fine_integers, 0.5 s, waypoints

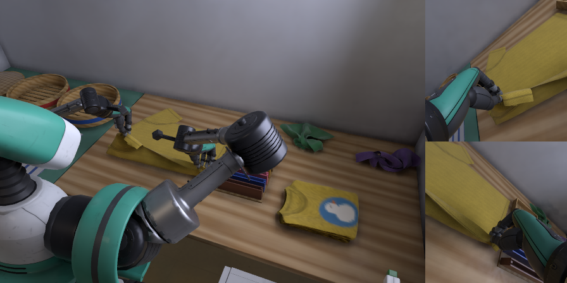R 516 -192 899, -1 0 -100, 99 -11 -1, 0, tips 15 41 124, 23 51 126, 6 51 126, -12 47 122, -28 49 109. L 571 95 945, -1 0 -100, -99 12 1, 0, tips 14 -38 125, 21 -50 125, 5 -50 125, -12 -47 122, -28 -49 109. Base. Camera -241 -473 1680, 73 22 -65, 26 -96 -3
51594,-19226,89927,-23391,-20931,81,0,1475,4128,12450,2278,5105,12595,639,5124,12623,-1248,4719,12199,-2767,4916,10936,57110,9491,94460,20769,-23477,-29,0,1403,-3835,12478,2085,-4963,12540,465,-4956,12459,-1248,-4723,12198,-2761,-4923,10950,0,0,0

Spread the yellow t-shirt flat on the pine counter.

53101,-19381,88780,-23389,-20934,61,37,1938,7658,10468,1865,3069,11658,485,3914,11955,-1248,4712,12199,-2757,4913,10937,62399,8787,91567,20802,-23495,53,0,1976,-7498,10606,1900,-2947,11596,494,-4133,12035,-1244,-4792,12189,-2752,-4920,10950,-10,0,-1
